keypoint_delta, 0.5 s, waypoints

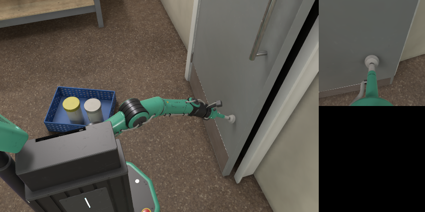R 376 1206 830, 81 57 15, 11 12 -99, 40. Camera 1684, 1 80 60, 100 -2 0

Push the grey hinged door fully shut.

R532500501496497512503498513
